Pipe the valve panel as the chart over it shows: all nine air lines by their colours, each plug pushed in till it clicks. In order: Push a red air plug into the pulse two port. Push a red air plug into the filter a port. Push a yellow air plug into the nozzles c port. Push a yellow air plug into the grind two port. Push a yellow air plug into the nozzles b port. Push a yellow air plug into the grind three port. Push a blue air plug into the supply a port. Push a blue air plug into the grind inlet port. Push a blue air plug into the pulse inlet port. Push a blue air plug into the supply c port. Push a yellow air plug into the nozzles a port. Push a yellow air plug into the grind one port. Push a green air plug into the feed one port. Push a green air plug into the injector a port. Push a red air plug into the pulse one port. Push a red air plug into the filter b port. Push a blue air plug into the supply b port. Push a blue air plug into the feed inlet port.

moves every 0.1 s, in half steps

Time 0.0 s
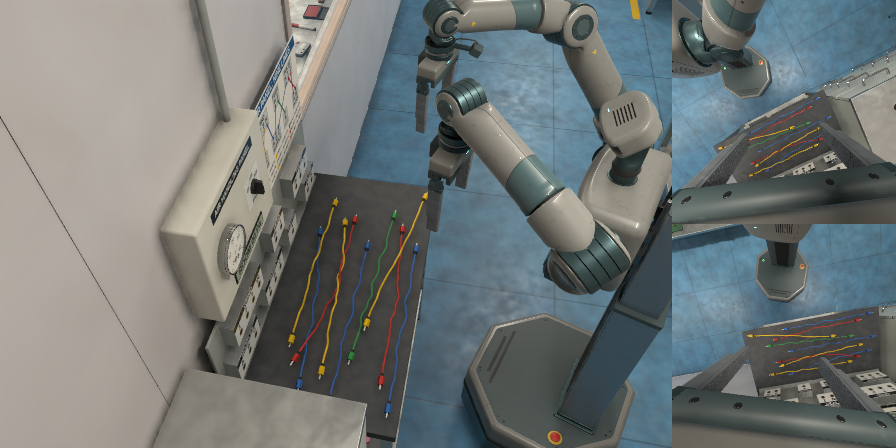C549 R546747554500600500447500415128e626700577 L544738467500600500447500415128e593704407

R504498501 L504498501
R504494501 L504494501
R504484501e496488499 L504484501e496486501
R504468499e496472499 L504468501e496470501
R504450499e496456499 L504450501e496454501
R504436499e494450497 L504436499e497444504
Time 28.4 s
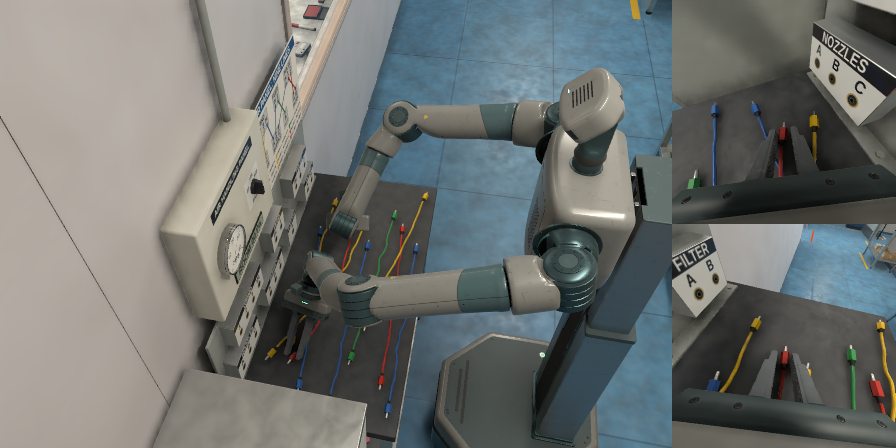C549 R493879586509571570599499488025e533779588 L449880460470571436410500543026e500782440

hold
R502498500500500500475 L502498500500500500475
hold
hold
hold
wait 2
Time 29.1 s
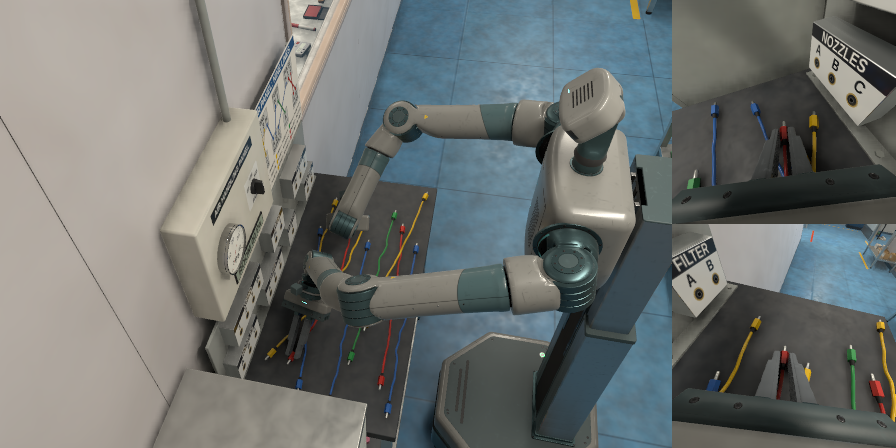C549 R493879586509571570599499488016e533779588 L449880460470571436410500543016e500782440

L502482500
L502466500e495476497
L506446499e491462490
R502496500 L512436499500500500500e491456486
R502484500 L523434501500502500500e492456481
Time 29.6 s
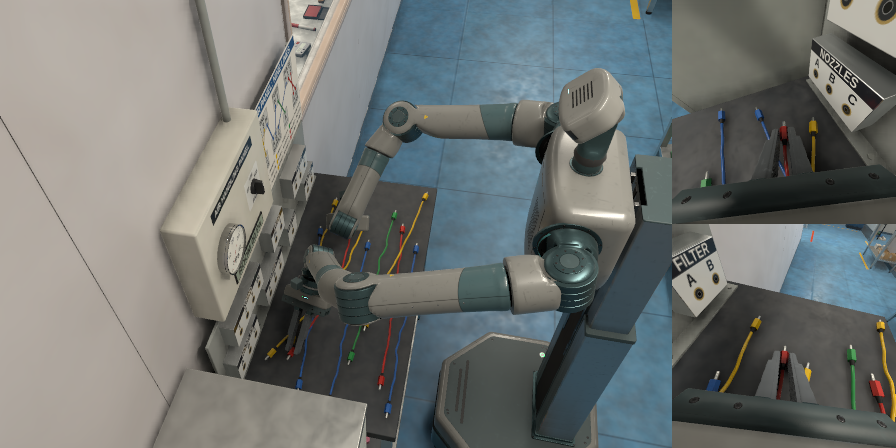C549 R493879586509571570599499488016e533779588 L450872460469571437410500543016e499777438

R502468500 L531432509502506500500e492452481
R499434502500496502500 L528414531502514501500
R496404507500490502500e498430525 L521396555504526501500
R488382519500480500500e506408544 L506390579507536503500
R481374531500470500500e515396554 L497400595507542504500
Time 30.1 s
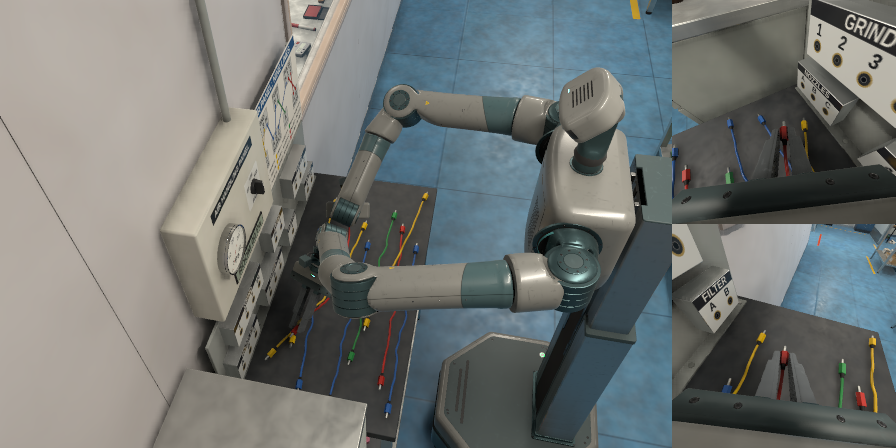C549 R491864587503571570600500495016e533769592 L453854469460573444417498556016e497764434

R477394542500460498500e522406559 L494422606509546504500
R472420546500454500500 L494442614509550504500
R472454546500450498500e532454560 L496458616509550504500
R473476541500450500500e540486567 L499462619510552506500e501484520
R474488537500448500500e542496568 L506464622510552506500e503474530
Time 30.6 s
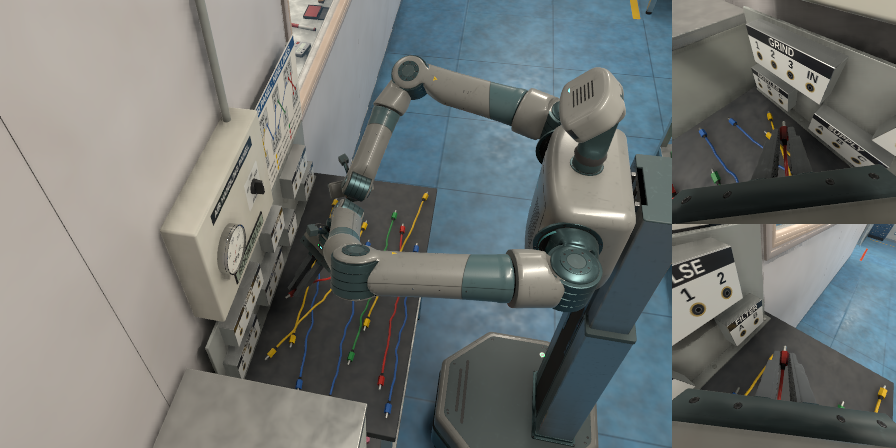C549 R486852596481571568596499527016e539754605 L452844491442574465441491580016e497755439

R475494533500448500500e547510571 L510462625512552506500e503472532
R475494526500448502500e552512572 L517460627512550506500
R479496523500448502500e553514570 L522460630511550504500
R482496519500448502500e557516571 L528458629509550504500
R485494514500448500500e559512568 L533458632509552504500
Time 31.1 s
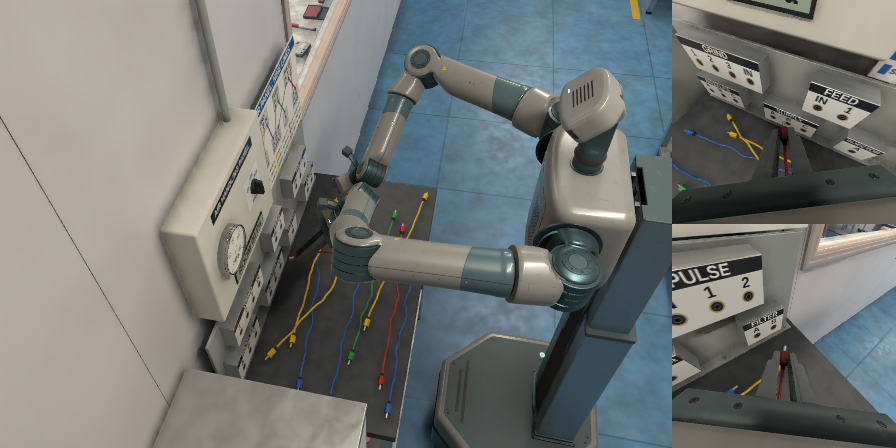C549 R481851601458571557581500559016e549756619 L456836517432573492472484595016e498749446

R488494509500448500500 L538456631512552506500
R491494504500448500500 L545454631512550506500
R496494501500448500500e565510561 L553454630512550506500e503492522
R499496496498448500500 L556454627511550504500e507482531
R499502496499448502500 L555460613509546504500
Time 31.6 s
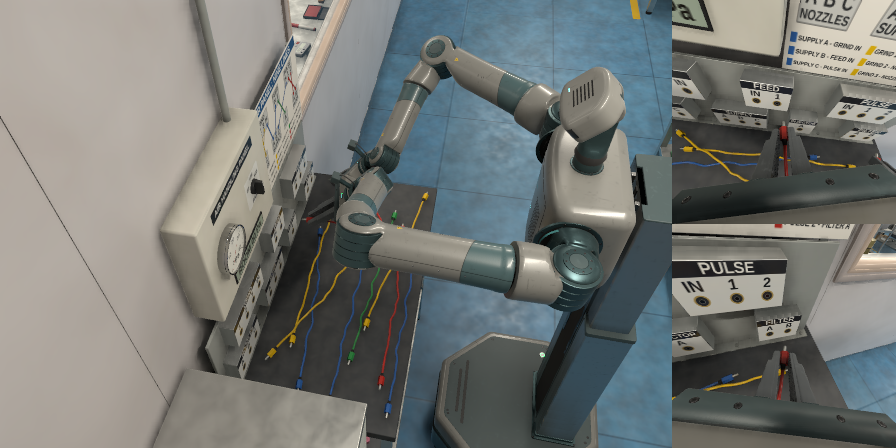C549 R479851602442571539555499584016e562757632 L465828544432570521506477597016e499745452

R495510495499448502500 L548466594507538503500
R483530498500450502500e551534535 L535474562507526503500
R467548499500454500500e534548521 L520482534
R449562503500466500500e509548504
R436562509498476500500
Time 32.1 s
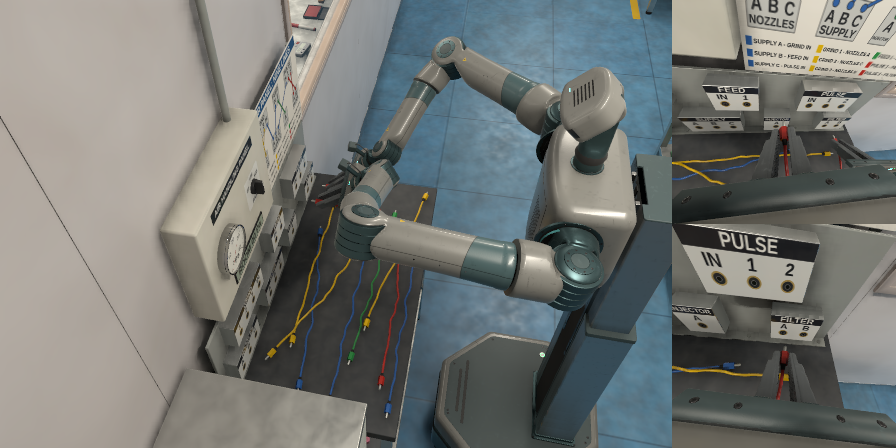C549 R473859603432571519527500596016e571763638 L470824554435569533521474594016e500743455

R440546508
R454526506
R474510504500498502500
hold
hold
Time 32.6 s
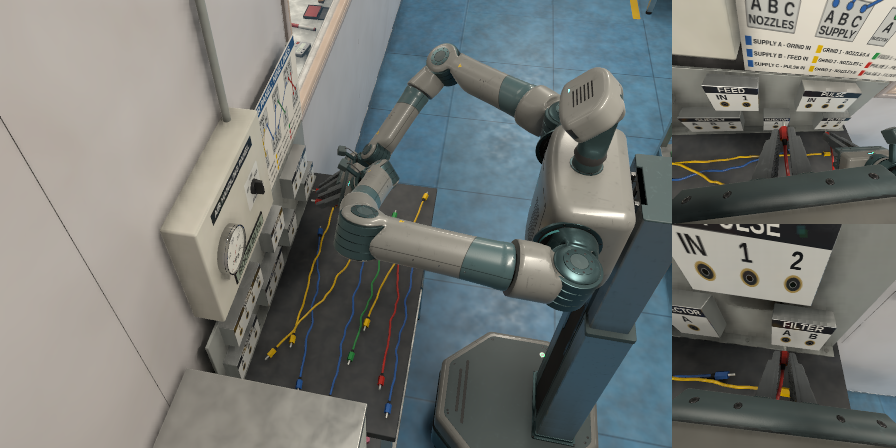C549 R466864604431571516523500597016e568766636 L470824554435569533521474594016e500743455

hold
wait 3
R501496498 L503498495
R499496496
hold
L501498496
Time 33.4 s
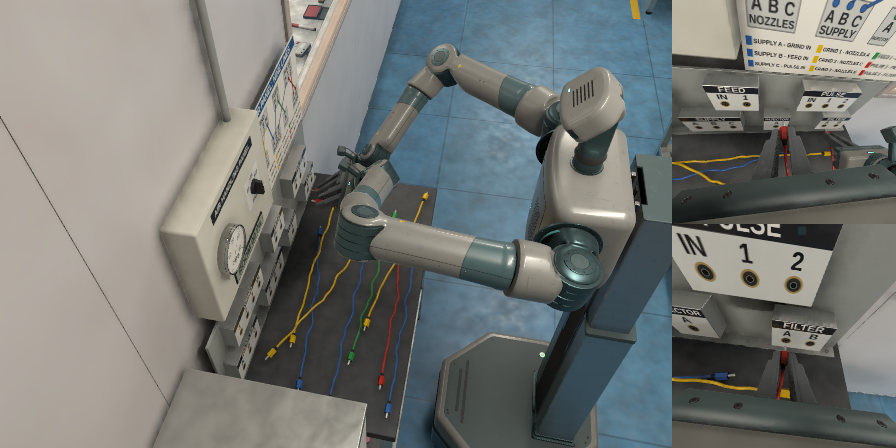C549 R465864604431571516523500597016e567767635 L470824554435569533521474594016e500743455

R501496498
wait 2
R496496501500498500500
R490496502
R481496505
R474496504500498500500
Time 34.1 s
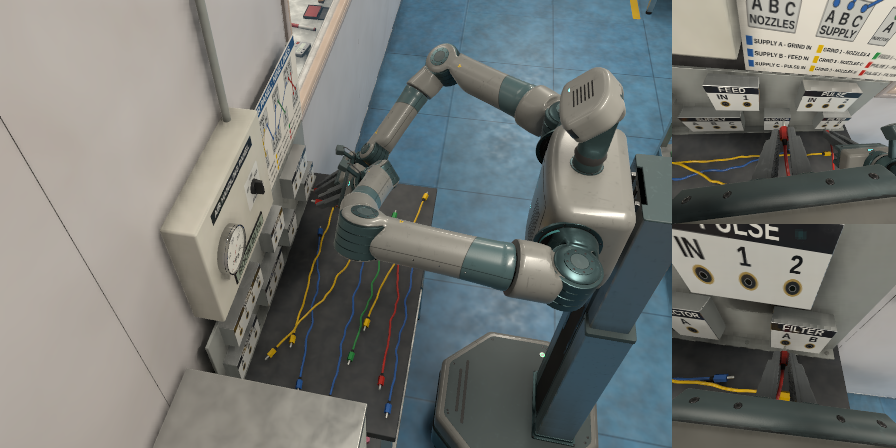C549 R464864605431571515522500598016e567766635 L470824554435569533521474594016e500743455

R470498505
R470498505
R472496504
R472496504
hold
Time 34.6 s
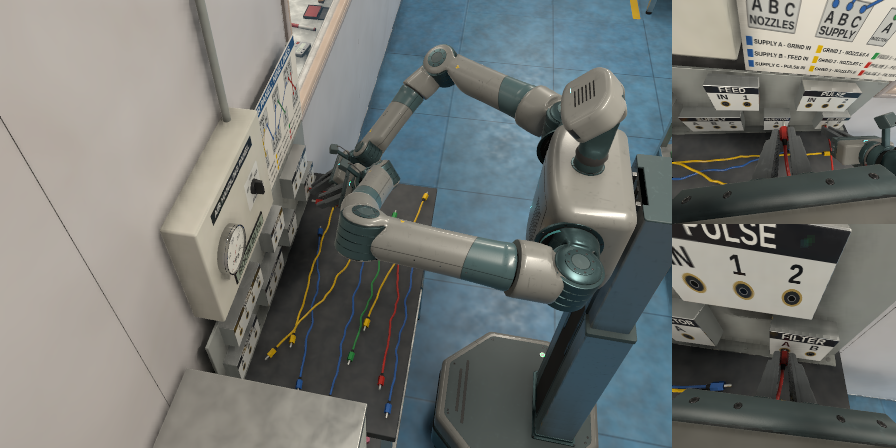C549 R460864606432572514521501598016e564766633 L470824554435569533521474594016e500743455

hold
hold
R490496502
R500496500
R506496499
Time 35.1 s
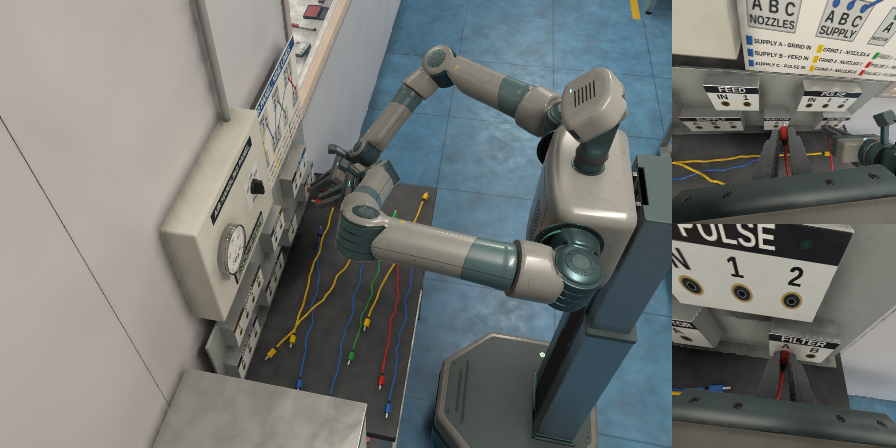C549 R459864606432572515521501598016e564766633 L470824554435569533521474594016e500743455

R507496496
hold
hold
hold
hold
hold
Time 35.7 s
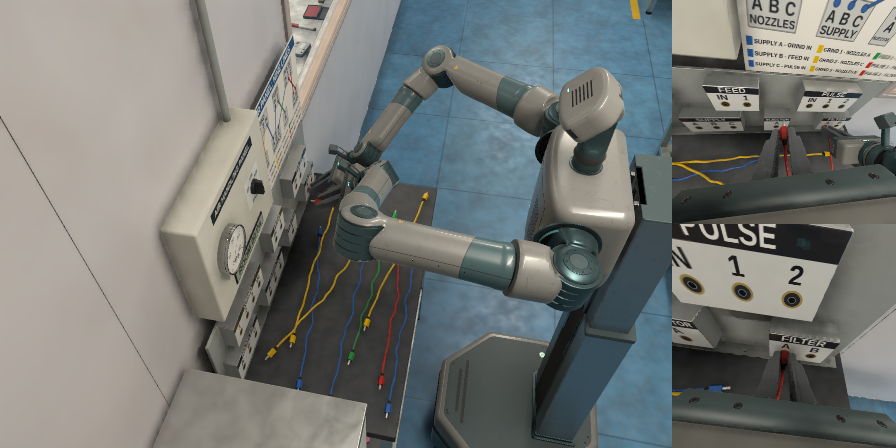C549 R459864606431571515522500598016e564766633 L470824554435569533521474594016e500743455

R507494496500500500514
hold
hold
hold
R503496497
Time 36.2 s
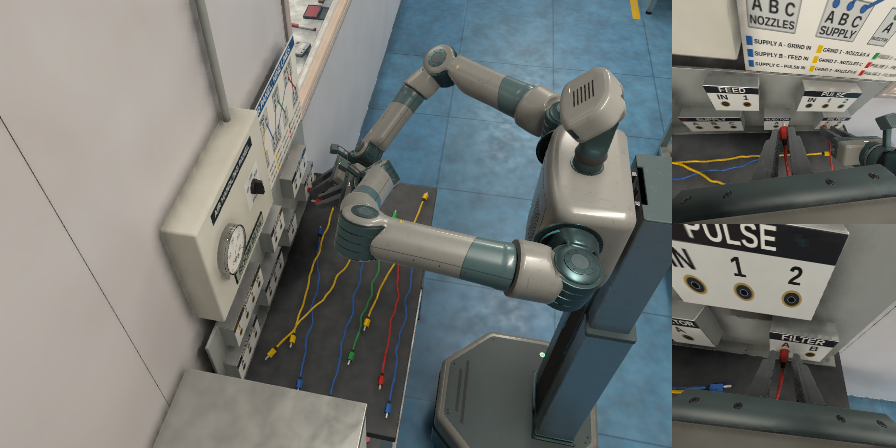C549 R460863606431571515522501598030e565766634 L470824554435569533521474594016e500743455

R511488495
R529472493
R553452490
R576434491502502500500 L505496503
R598422498502506500500 L508498515
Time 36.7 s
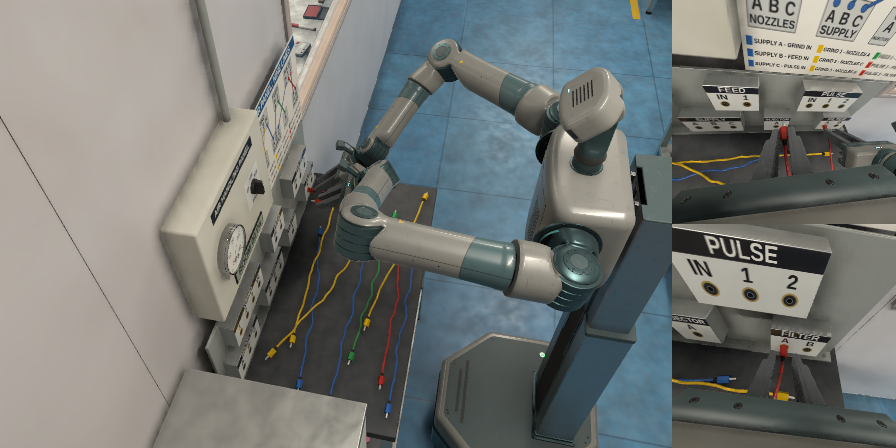C549 R466858605431571515522500598030e570762637 L470824554435569533521474594016e500743455

R613418511500512500500 L510500535504500499500
R622418529500518500500e588456552 L513502557505498497500e503516524
R622418548500524500500 L517504582507498496500e516526568
R619420563500528498500 L520504606510496498500e525530591
R616422574500532498500 L525508626512496497500e536536611
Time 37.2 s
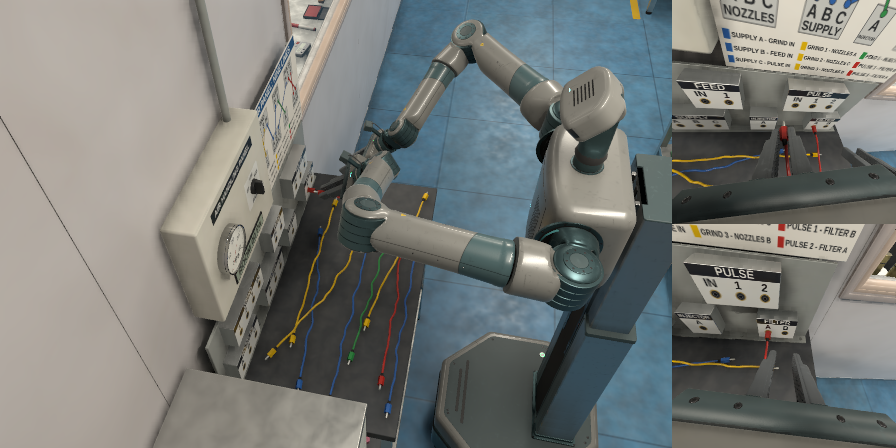C549 R489842611433571523533500594030e588754648 L472825566436569535519470594016e502746465

R614424583501536498500 L524510640514496497500
R608428584502536500500 L515518644514496497500
R603432581502534500500e603496528 L500532644513496495500
R583444567502528500500e587502521 L480538626514498497500
R560460546501520498500 L459538596
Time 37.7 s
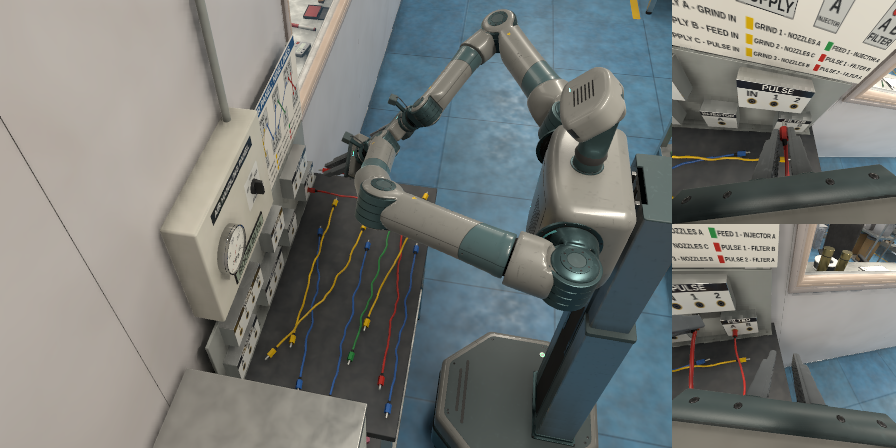C549 R510828627440571538554500584030e610752655 L474830595437568538515463592016e512756488

R534478525501512498500 L452532560508500500500
L458518530
R504492501500504500500 L474506510
hold
R503496497
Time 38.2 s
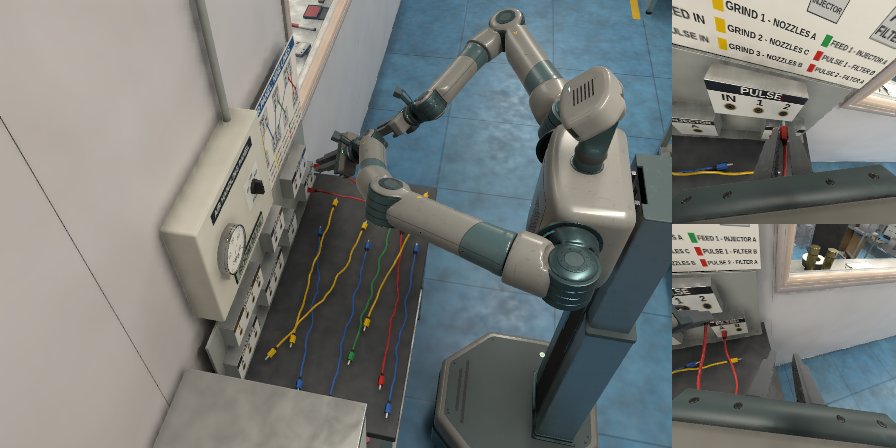C549 R514826630443571541558499581030e614752655 L466834603438567540515460590016e516763494

hold
hold
hold
hold
hold
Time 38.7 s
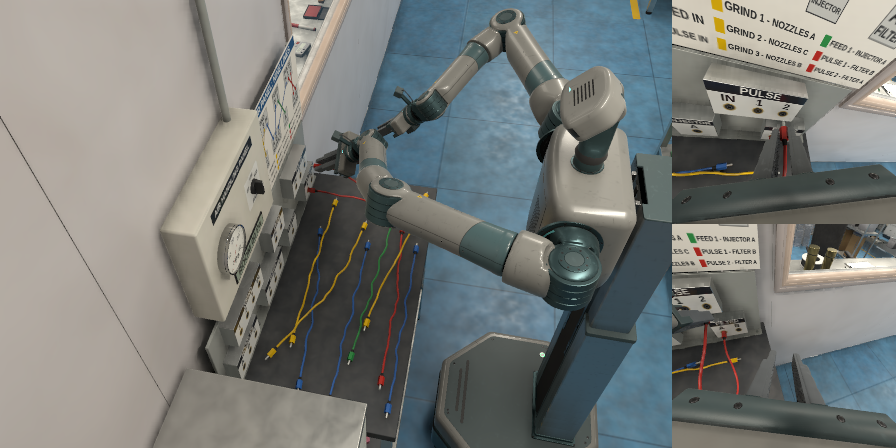C549 R514826631443571541558500581030e614752655 L466834603437567540515460590016e516763494

hold
L494496499
L485496499
L478496501
L472496502
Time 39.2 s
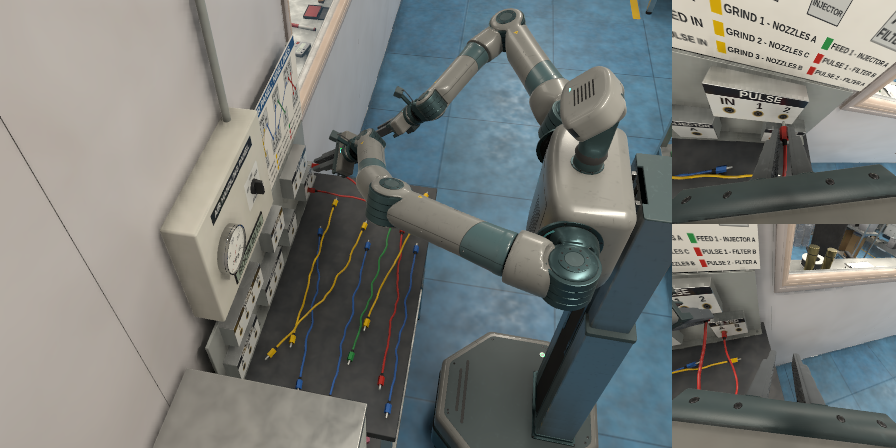C549 R514826631443571541558500581030e614752655 L464834603437567540515460590016e517763495

L468496503
L468496503
L470496503
L468496503
L472496502
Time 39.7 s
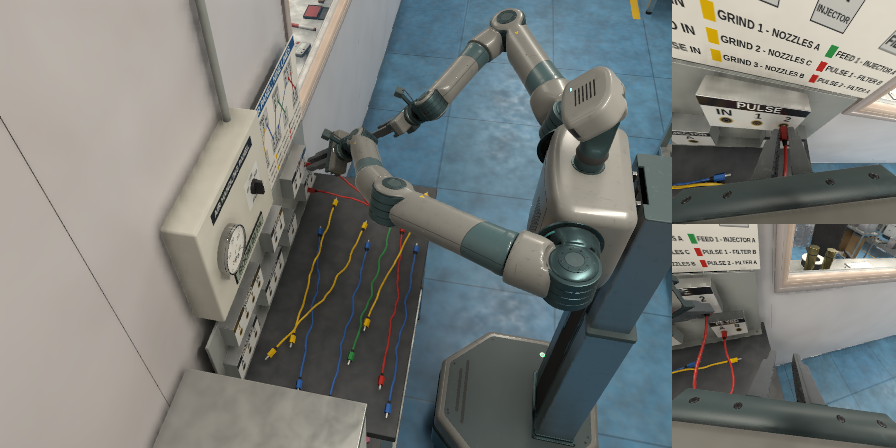C549 R514825630443571541558500581030e614752655 L460834604439568540515460590016e518765497

hold
hold
L482498500
L495496497
L504496493
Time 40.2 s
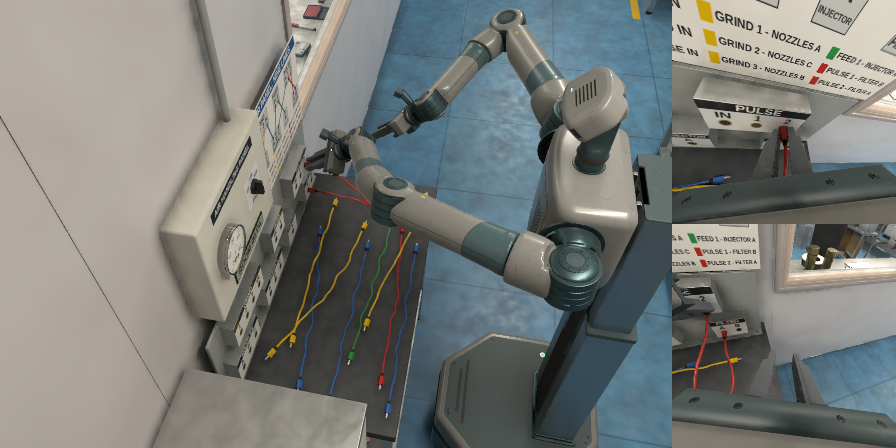C549 R514826630443571541558500581030e613752655 L459834605439568540515460590015e518766497

L506496492
hold
hold
hold
hold
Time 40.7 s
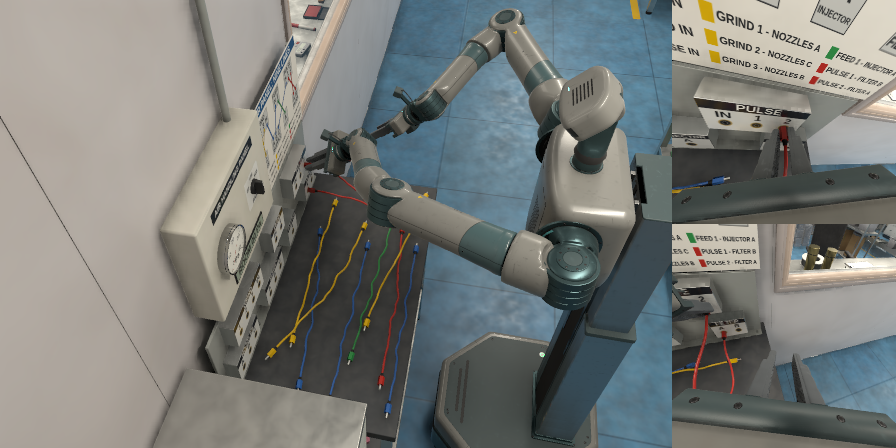C549 R514826631443571541558500581030e614752655 L459834605438567541515459590015e517765496

hold
L504496493500498500515
hold
hold
hold
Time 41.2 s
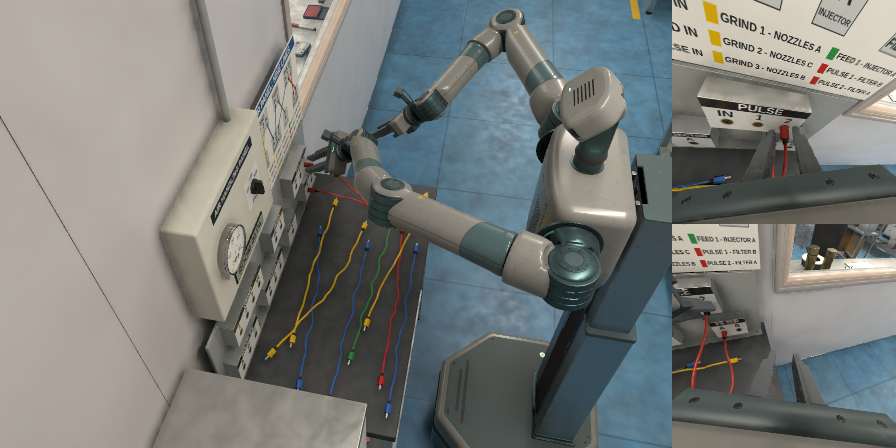C549 R514825630443571541558500581030e614752655 L459834604437567540515459590030e517765496

L505496497
L511488493
L520476479498498500500
L528462461498496500500
R499496496500504500500 L521460431496492499500
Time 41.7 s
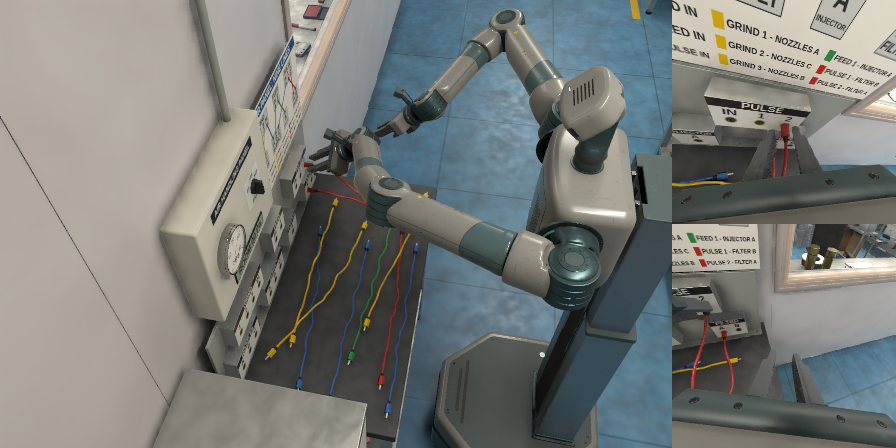C549 R514826631443571541558500581030e614752655 L461832602437567539514460591030e516762494

R494498491500508502500 L504468401493484497500e462454443
R488500484502518500500 L479482372491478496500e460458433
R481504478502530500500 L460494355489472496500
R474506469502540500500 L450502347487470495500
R473508463500548500500 L447506342487468495500
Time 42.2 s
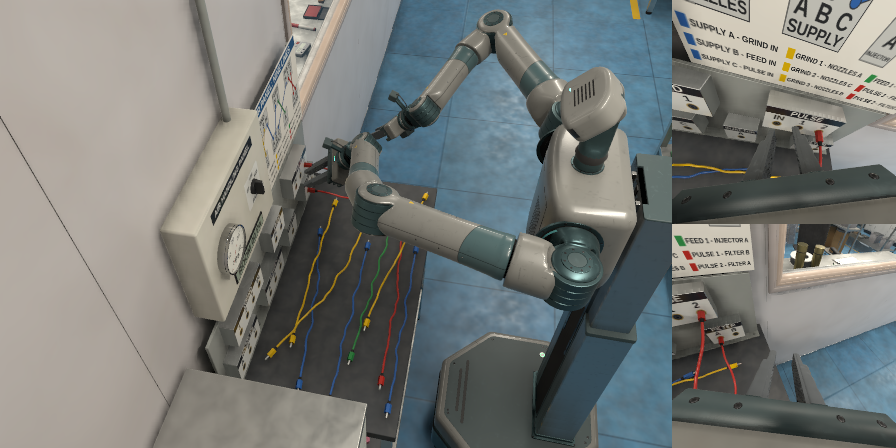C549 R511826628449571549569500572030e601751653 L458828579434570526500465594030e507754480

R476506456500550500500 L449506339485468495500
R479506452502552500500 L452504339485466495500e474484432
R483506446502552501500 L457504340485466495500e477484436
R485506442502552501500 L459502339485466497500e479486437
R487506435500552500500e379514419 L460502337485466497500e481488435
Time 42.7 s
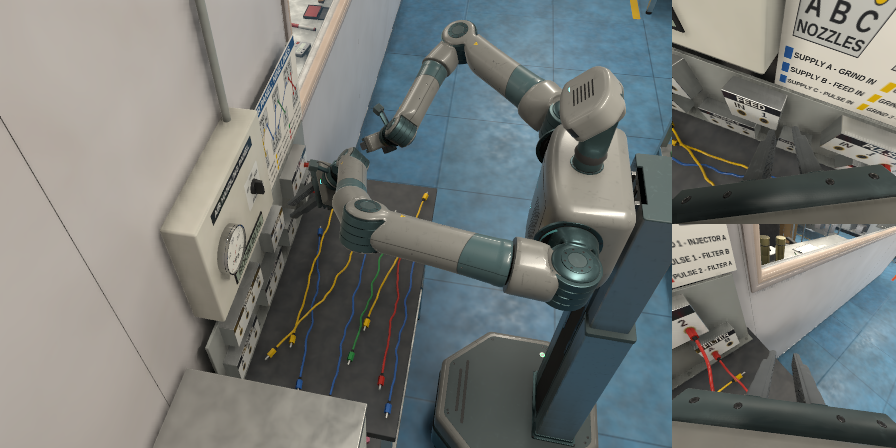C549 R506828619469571563590500544030e575752641 L448829548432573505479474594030e502750465

R488508431500552500500e381504413 L462500336485466497500e484488430
R489508425500552500500e383484402 L465496338487466495500e485490434
R490506420502552500500e387472393 L466496335485466495500e487490433
R490508414502552500500e391466386 L468498335485466495500e490492430
R491512410502552500500e400470379 L469498333485464495500e490494432
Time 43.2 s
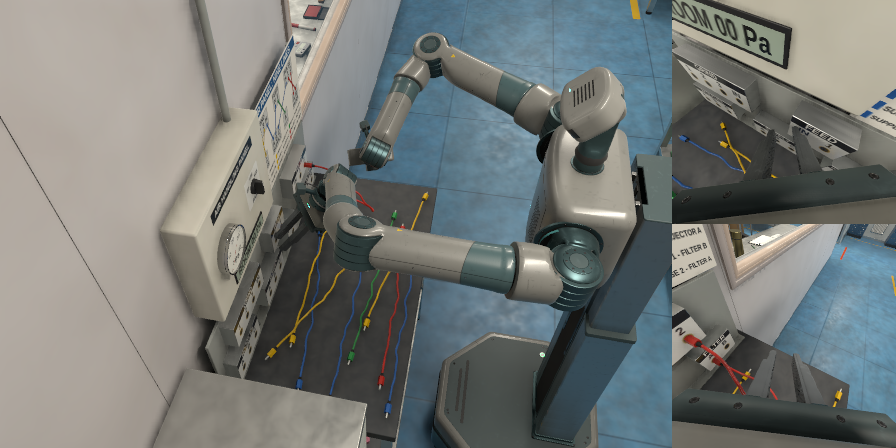C549 R504831605494571570600500509030e552750622 L441829517435574483458484589031e498747450

R490530406500554500500e408492378 L472498336485464495500e493494434
R491558399500554500500e413520374 L480500342485466495500e495498442
R494588401500550500500e422550374 L486510351485468497500e496506446
R495610407500544502500e433578380 L488530361487470497500e496510464
R494620419500536502500e449596397 L491556371487472497500e495540462
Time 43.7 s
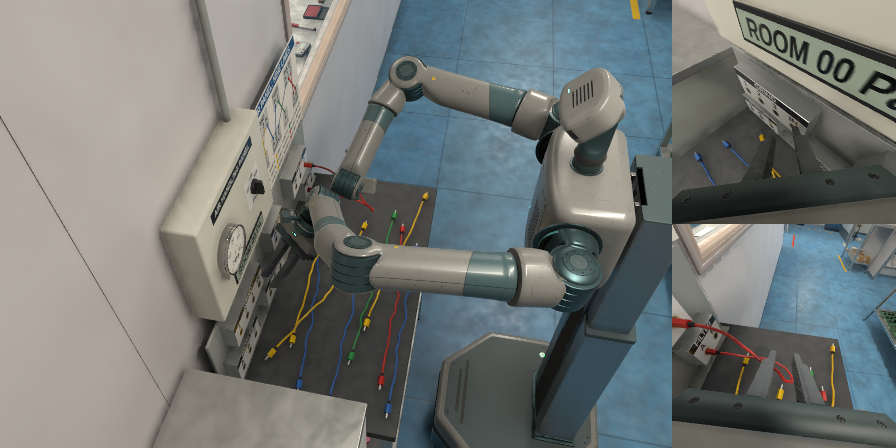C549 R501843586519570569597499474030e535753598 L436831486444573462439493579030e497746437

R496624437500528502500e466602414 L492580379489472496500
R496616458499518502500 L496602392489476496500
R498602476499510502500 L498618410491480498500
R502576489 L502628436494486499500
R503546497 L504632462
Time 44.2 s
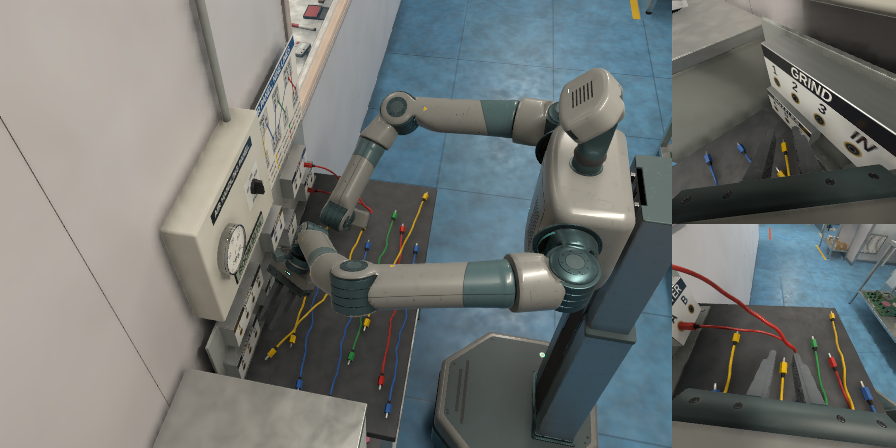C549 R500865577528570565592500461030e531771585 L435851465453572449427500568030e497760432

L504614483498496500500e507584529
L503584495
L502550500
hold
hold
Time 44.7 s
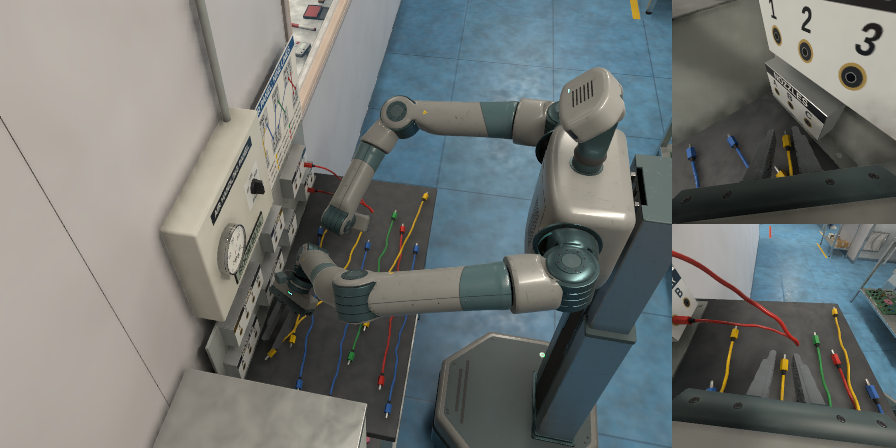C549 R501868577528571565592500461030e531772585 L435868463454571447425501567030e498771435

R502498500
hold
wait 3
R502500501 L503496503
hold
hold
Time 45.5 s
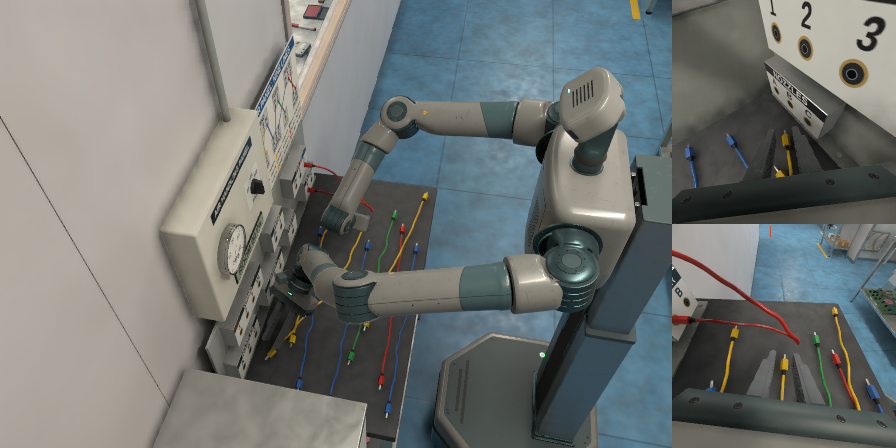C549 R500868577527571565592500461030e531773585 L435868463453571448426500567030e498772435

R502498501
hold
hold
R506510501 L502510500
R511526502500498500500 L501522498
R513548501500496498500 L501540498
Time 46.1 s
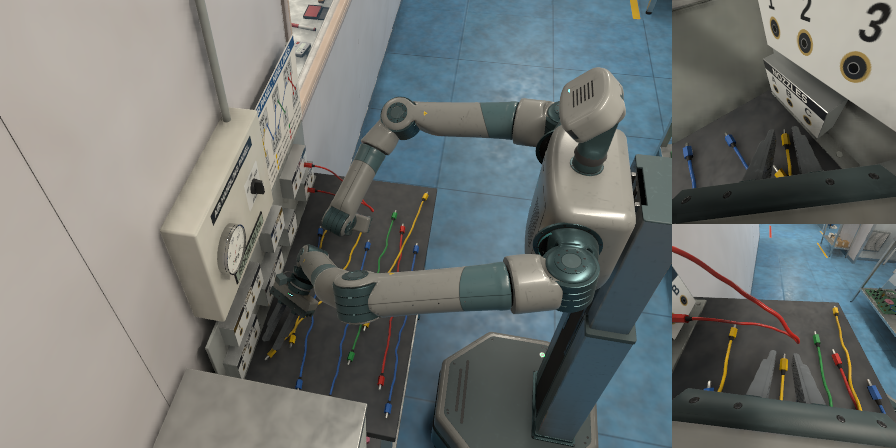C549 R501871578527571565592500461030e531774585 L435870463453571448425500567030e498773436

R513562501 L500552498
R508554500498496500500 L500554498
R506536501 L500544498
L501528498
R502506500
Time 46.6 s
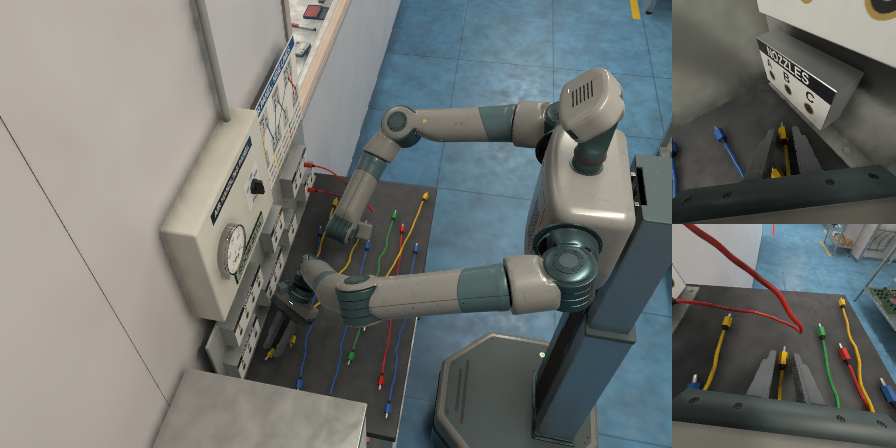C549 R502879578526571565593499463030e532780583 L434879463453571447425500567030e499780438

R502502500
hold
hold
hold
R502498500500500500471 L502498500499500502470
hold
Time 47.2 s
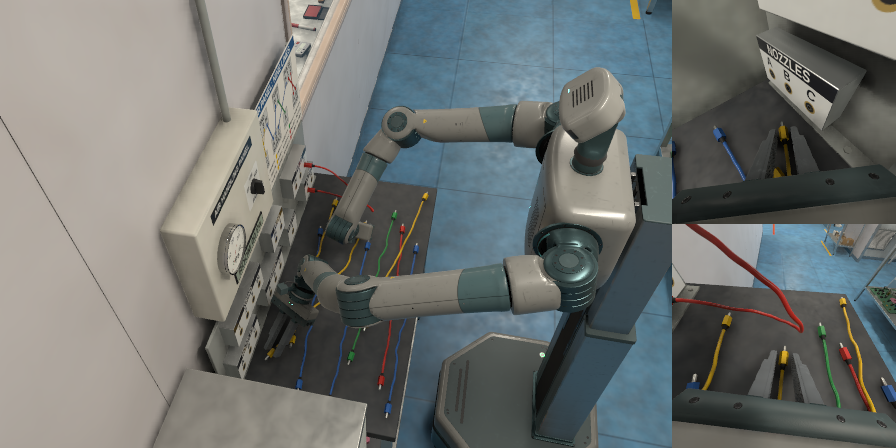C549 R502879578526571565593499463016e532780583 L434880463453571448425500567016e499780438

hold
L502496500500500500500
hold
hold
hold
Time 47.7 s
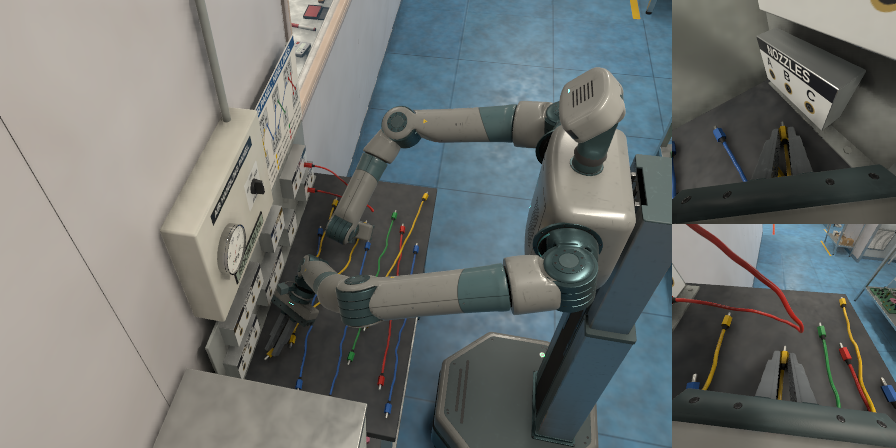C549 R502879578526571565593499463016e532780583 L434880463453571447426500567016e499781438

L502480500
L504462499
L516442498e491458486
R504496499 L536430494
R504490499 L567424489
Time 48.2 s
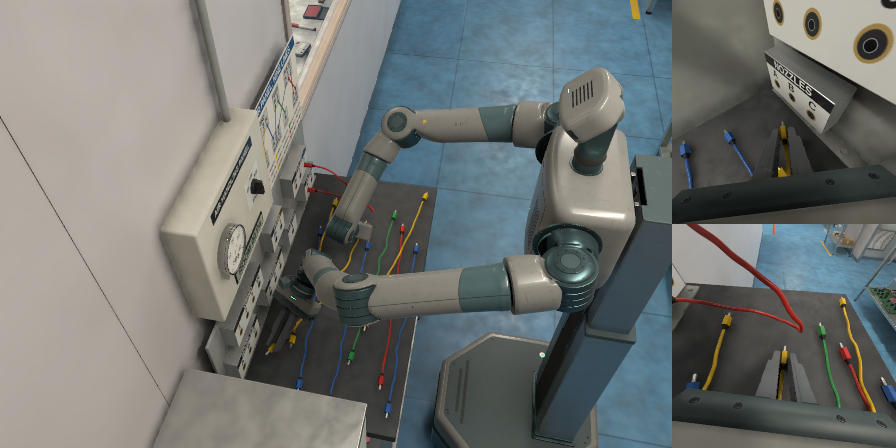C549 R502879578526571565593499463016e532780583 L437871463452571448426500567016e498775435

R502480500 L594418482
R502454500e496470507 L602404480
R500424498e492448510 L591386483500500498500e499418453
R493390497500496500500e494422518 L559366490500506498500e502404456
R487368495500490500500e494410518 L530358495498516499500
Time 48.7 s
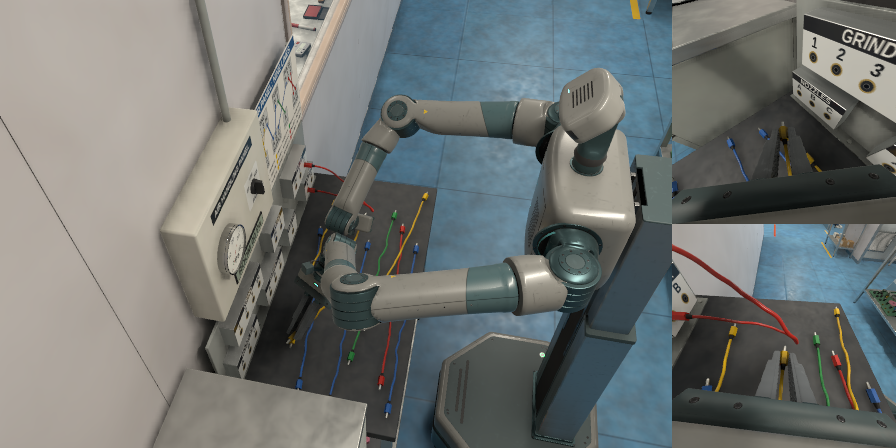C549 R501867577525571566594500465016e531773586 L453850460451571449428499569016e497759424

R473356490499478502500e495398515 L505374495498526499500
R462354486499468502500e498394511 L490400494498536500500e509442467
R450362481499458504500e501396504 L485434495500544500500e515444439
R441374475497454505500e502408500 L483458496500550500500
R437404467497450507500e500428490 L485474499502554500500
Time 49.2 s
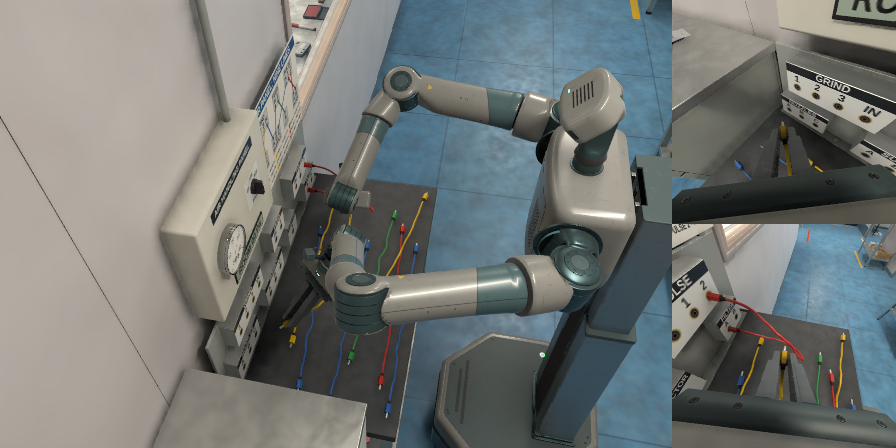C549 R492840574506573568599502489016e531752589 L451834459440571463448500586016e499744412

R436436463497448507500e499446486 L490482502502554500500
R437464457497448507500 L495486505500554500500e523490421
R438478453497448507500 L500486508500554500500e525512414
R441484448496448507500 L506486509500552500500e528516409
R443488441496446507500 L510486510502552500500e532510415
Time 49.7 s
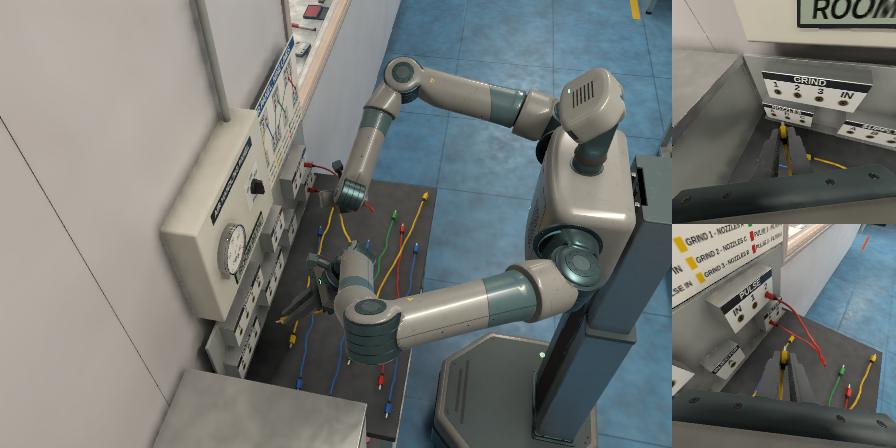C549 R479833565479574564597506524016e531743586 L450832460431571488483500599016e504742396

R444488437496446507500 L513492511502552501500e533512421
R447486432496446507500 L513504513500554500500e534530418
R450486427496448507500 L506532515500550500500
R453486421496448507500 L493560516500546500500
R456486416497448507500 L477590518502534501500
